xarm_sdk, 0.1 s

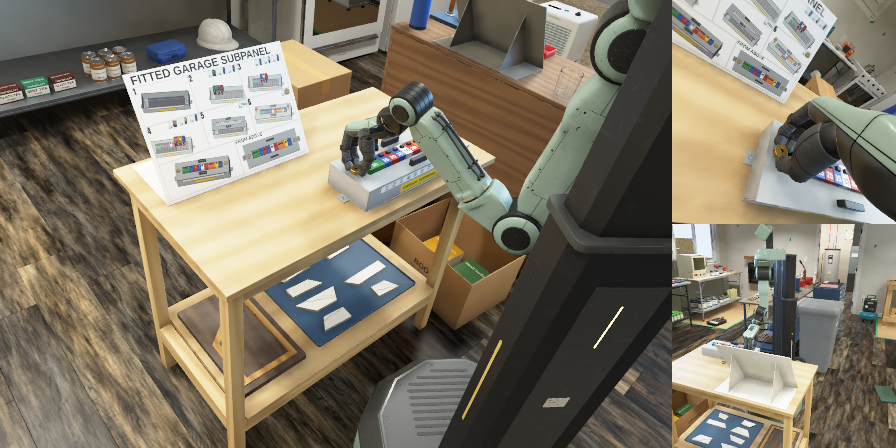R 360 347 86, 0 0 -100, 92 40 0, 14, tips 14 40 147, 32 74 149, 8 74 149, -13 50 68. Base. Camera -681 572 797, 75 -14 -64, -9 -99 10
arm.set_servo_cartesian([360.5, 347.0, 86.2, -179.9, -0.2, 113.3])
arm.set_gripper_position(105)
arm.move_thumb(14.3, 40.4, 147.1)
arm.move_index(32.2, 73.8, 149.1)
arm.move_middle(7.6, 73.6, 148.7)
arm.move_ring(-13.4, 50.4, 68.0)
base.move(0.0, 0.0, 0.0)

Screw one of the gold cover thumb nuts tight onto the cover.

arm.set_servo_cartesian([360.6, 348.5, 87.0, -180.0, -0.2, 110.8])
arm.set_gripper_position(0)
arm.move_thumb(28.5, 74.2, 133.2)
arm.move_index(28.2, 57.4, 143.1)
arm.move_middle(7.0, 57.7, 141.2)
arm.move_ring(-13.3, 50.5, 67.8)
base.move(-0.1, 0.0, 0.0)
